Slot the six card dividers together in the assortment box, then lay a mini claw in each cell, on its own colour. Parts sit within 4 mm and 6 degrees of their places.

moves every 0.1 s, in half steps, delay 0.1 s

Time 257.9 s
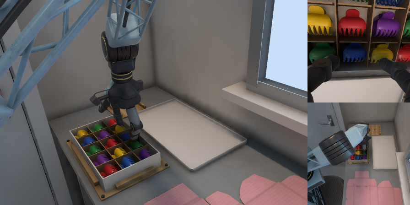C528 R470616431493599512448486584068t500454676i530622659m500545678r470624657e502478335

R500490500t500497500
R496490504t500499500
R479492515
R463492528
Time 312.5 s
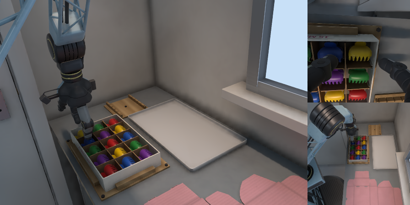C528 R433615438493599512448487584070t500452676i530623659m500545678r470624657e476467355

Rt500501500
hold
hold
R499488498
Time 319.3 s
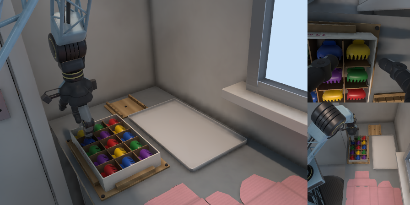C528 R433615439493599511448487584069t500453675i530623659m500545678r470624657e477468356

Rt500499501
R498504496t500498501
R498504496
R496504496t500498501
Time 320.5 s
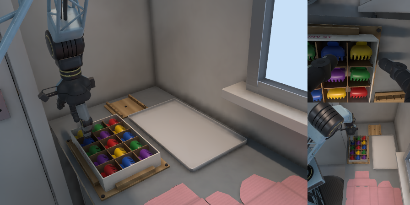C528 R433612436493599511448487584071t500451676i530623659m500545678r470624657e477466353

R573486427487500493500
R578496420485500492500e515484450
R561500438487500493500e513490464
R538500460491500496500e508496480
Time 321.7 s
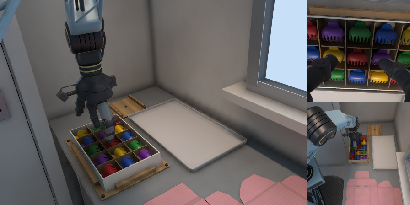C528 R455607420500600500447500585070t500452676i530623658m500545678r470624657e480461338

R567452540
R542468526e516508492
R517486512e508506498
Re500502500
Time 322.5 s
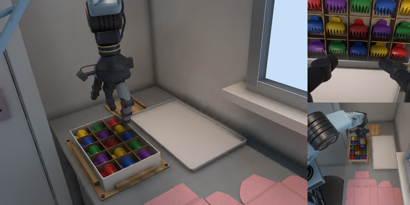C528 R467598428500600500447500585070t500452676i530623658m500545678r470624657e484462334

hold
hold
hold
hold
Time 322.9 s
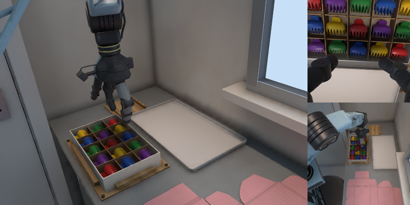C528 R467598428500600500447500585070t500452676i530623658m500545678r470624657e484462334

hold
hold
hold
hold
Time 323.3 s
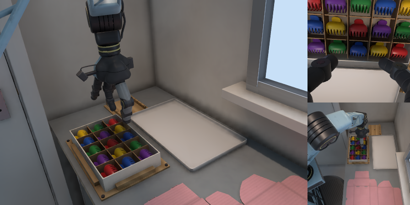C528 R467598428500600500447500585070t500452676i530623658m500545678r470624657e484462334

done
